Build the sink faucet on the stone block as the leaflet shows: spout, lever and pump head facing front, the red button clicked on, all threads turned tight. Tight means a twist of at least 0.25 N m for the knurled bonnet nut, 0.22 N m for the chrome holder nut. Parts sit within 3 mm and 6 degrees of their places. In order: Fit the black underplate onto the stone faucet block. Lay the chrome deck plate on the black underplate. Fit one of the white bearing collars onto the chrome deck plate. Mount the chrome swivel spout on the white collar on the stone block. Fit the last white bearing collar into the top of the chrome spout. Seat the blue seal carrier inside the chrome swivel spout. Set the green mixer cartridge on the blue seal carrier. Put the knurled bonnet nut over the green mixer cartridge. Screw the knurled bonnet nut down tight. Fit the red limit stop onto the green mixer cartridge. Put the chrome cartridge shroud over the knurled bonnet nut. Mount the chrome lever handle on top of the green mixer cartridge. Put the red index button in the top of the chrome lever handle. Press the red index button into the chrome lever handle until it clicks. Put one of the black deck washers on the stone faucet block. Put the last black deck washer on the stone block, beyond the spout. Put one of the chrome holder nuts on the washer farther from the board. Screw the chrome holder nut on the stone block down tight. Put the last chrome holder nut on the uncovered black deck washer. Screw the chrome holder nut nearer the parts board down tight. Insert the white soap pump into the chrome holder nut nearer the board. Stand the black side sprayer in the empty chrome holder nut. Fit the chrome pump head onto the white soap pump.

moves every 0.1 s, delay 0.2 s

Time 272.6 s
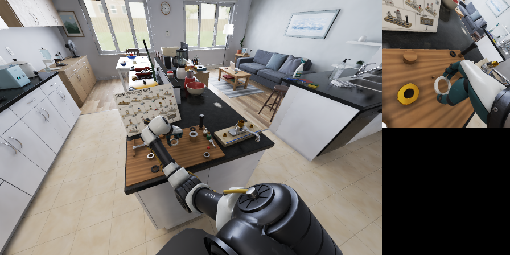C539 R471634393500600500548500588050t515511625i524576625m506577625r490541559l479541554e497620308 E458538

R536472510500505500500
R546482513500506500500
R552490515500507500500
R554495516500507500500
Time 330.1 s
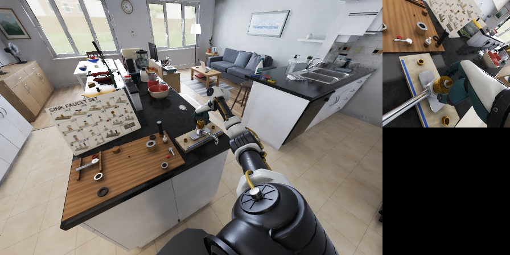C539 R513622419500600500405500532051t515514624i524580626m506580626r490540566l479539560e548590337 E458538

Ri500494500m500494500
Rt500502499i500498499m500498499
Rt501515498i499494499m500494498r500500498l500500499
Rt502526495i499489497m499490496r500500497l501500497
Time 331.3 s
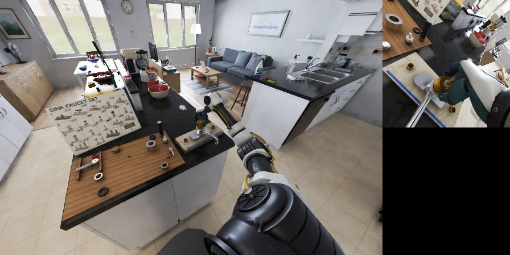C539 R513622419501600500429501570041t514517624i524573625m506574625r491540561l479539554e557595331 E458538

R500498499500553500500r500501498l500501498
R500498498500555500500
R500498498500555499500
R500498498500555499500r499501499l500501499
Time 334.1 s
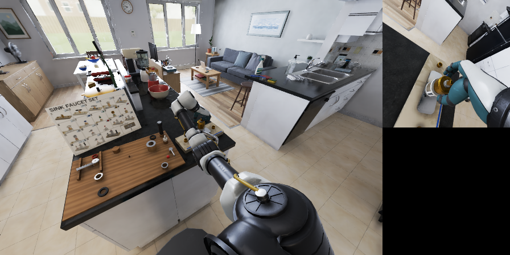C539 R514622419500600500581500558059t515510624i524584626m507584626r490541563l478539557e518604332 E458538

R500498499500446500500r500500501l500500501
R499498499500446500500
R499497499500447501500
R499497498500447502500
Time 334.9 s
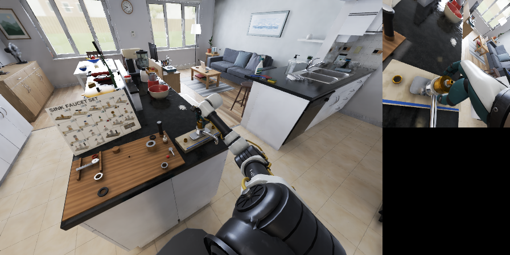C539 R513623419501600499449501586058t515510624i524583626m507583626r490540566l479539559e557597330 E458538

R500497500500460501500
R499498499500467501500
R499498498500481501500
hold
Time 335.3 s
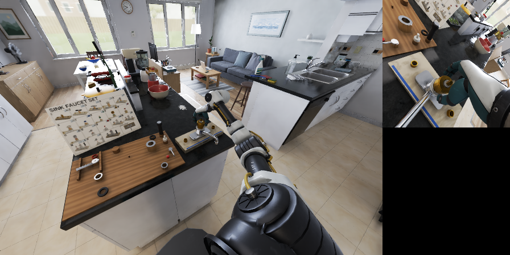C539 R513622420501600500412501548058t515510624i524583626m507583626r490540566l479539559e552593335 E458538

R501497497500499500500
hold
Rt500504500i500497500m500496500
Rt500505500i500496500m500495500
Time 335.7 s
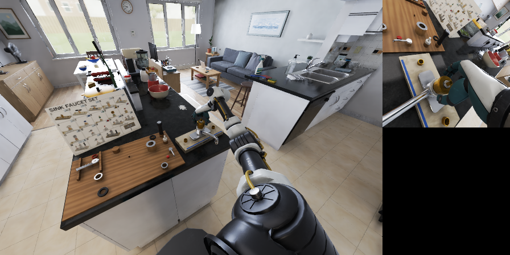C539 R513622419500600500405500532058t515510624i524583626m507583626r490540566l479539559e548590337 E458538

Ri500496500m500494500
Rt500504500i500495500m500494500
Rt500504500i500494500m500494500
Rt500499500i500494500m500494500
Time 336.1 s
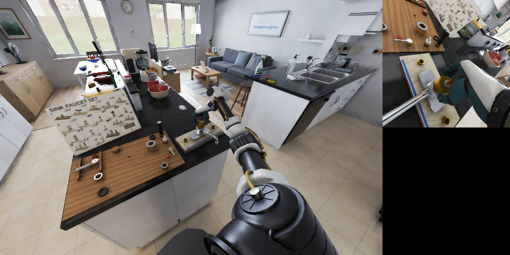C539 R513622419500600500405500532050t515514624i524580626m507579626r490540566l479539559e548590337 E458538

Ri500494500m500499500
Rt500503500i500497500m500497499
Rt501515498i499493498m500492497r500500498l500500499
Rt502526495i498488497m499488496r500500497l501500497
R501498498500501500500t503530493i498485496m499486495
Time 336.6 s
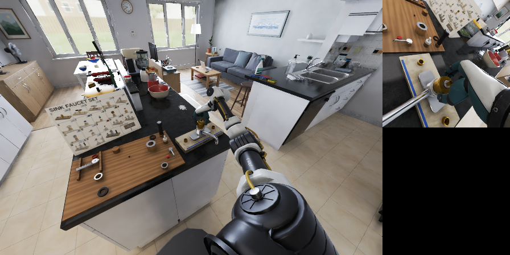C539 R513622419500600500405500532044t515514625i524573626m507573626r490540565l479539559e548590337 E458538

R501498499500512500500m499486495r500500497l501501497
R500498499500527499500t503529493i498484496m500484495r500500497l501500498
R500498498501537500500l500500498
R500498498501543500500t502529493r500500497l500500498
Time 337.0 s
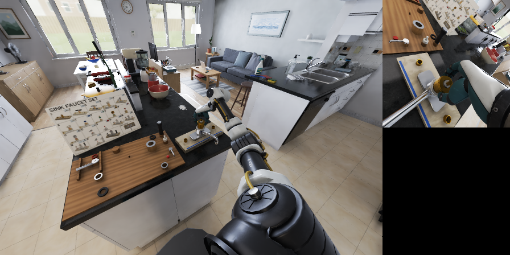C539 R513622419500600499409501542041t515516624i524573625m506573625r490540562l479539556e550591336 E458538

R500498498500546500500
R500498498500549500500r500501497l500501498
R500498498500551500500
R500498498500552500500
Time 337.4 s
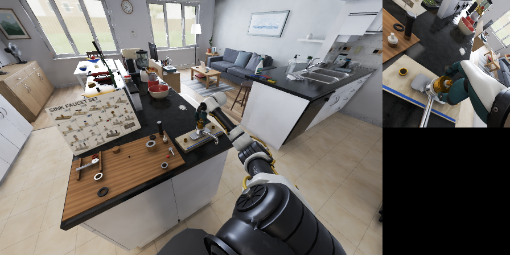C539 R513622420500600499450501586041t515516624i524573625m507573625r490540559l479540553e557597330 E458538

R500498498500554500500r499501499l500501499
R500498498500554499500
R500498498500554499500
R499498498500554499500m499485495r500501499l500501499
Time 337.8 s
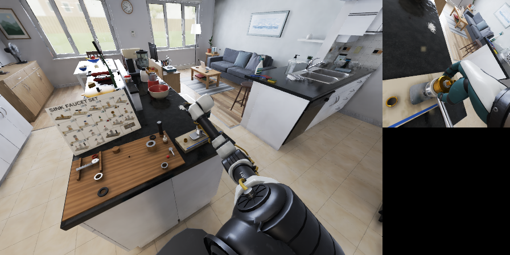C539 R513622420499600500521500598041t515516624i524573625m507573625r490541557l478541552e543607328 E458538

R499498498499553499500
R499498498499549499500
R499498498499545499500
R499498497500539499500
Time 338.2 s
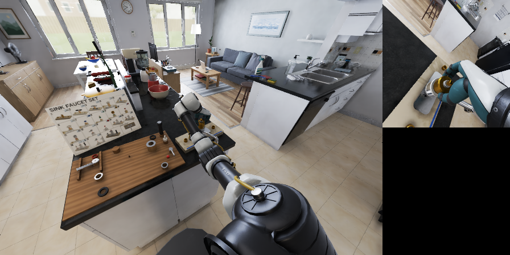C539 R514623420499600500582501557041t514516624i524572625m506572625r490542556l478542551e519604332 E458538

R499498498500533500500
R499498498500526500500
R499497498500515500500
R499497497500505500500
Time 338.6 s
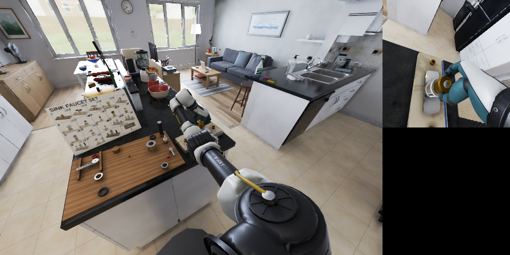C539 R514623420500600500600500508041t513516624i524572625m506573625r490542556l478542551e506589338 E458538

hold
R499498498
hold
hold
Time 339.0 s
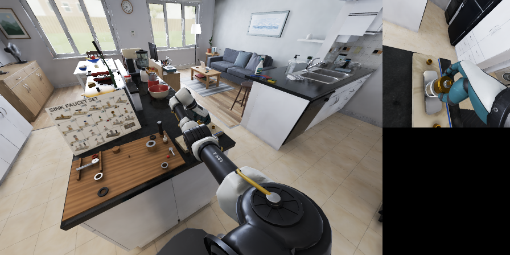C539 R514623419500600500600500500041t513516624i524572625m506573625r490542556l478542551e503583340 E458538

Rt504527494i499486497m500486496
R499498498500499500500t502512498i499494499m500494498
Rt500499500i500501500m500501500
R499498498500497500500t500497500i500502500m500502500
R499498498499487500500t500496500i500504500m500504500
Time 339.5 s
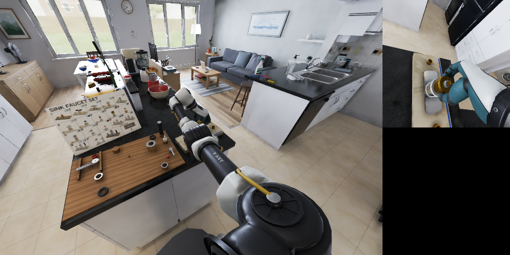C539 R514623420500600500600500500042t513516624i524573625m506573626r490542556l478542551e503583340 E458538

R500498498499477500500t501492500i500509500m500510500r500498502l500499501
R500498498500468500500t501495500i500510499m500510499r500498506l501498505
R500498498500460501500t501498500i500506500m500506500l500498504
R501498498500454500500t501501500i500501500m500501500l501498504
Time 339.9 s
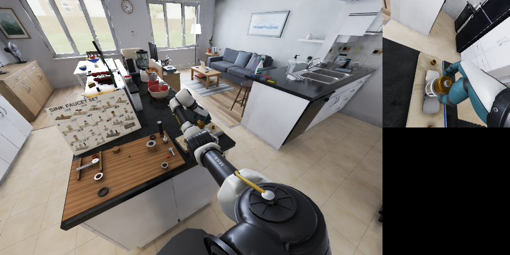C539 R514622419500600499598500522056t514510624i524580626m506581626r490541557l478541551e506590338 E458538

R501498498500450500500m500498500r500500502l501498503
R500498498500448500500t501501500r500500502l501499503
R499498499500447501500r500500502
R499497499500446501500r500500502
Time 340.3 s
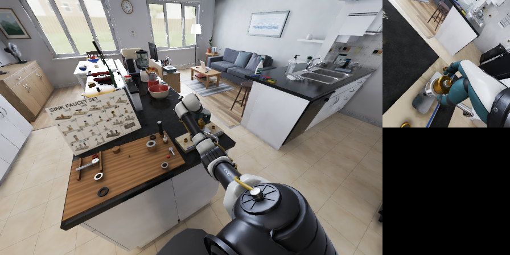C539 R514623419500600499564500577059t515510624i524584625m506584625r490540563l479538557e520605331 E458538

R499497499500447501500r500500502l500500501
R499497499500447501500
R499498499500447501500l500501501
R500497498500449502500
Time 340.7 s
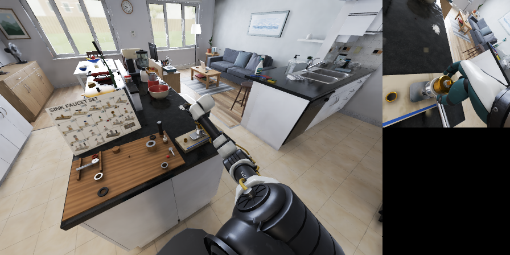C539 R513623420501600499494501600058t515510624i524583625m506583625r490540565l479538559e544606328 E458538

R500497499500452502500
R500497500500454502500
R500497500500457501500
R500498499500460501500
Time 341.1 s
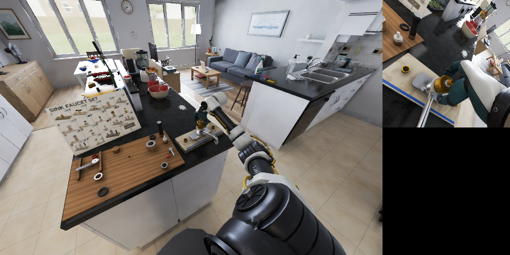C539 R513623419501600500431501572058t515510624i524583625m506583625r490540566l479539559e557597330 E458538

R499498498500472501500
R499498498500487500500
hold
hold
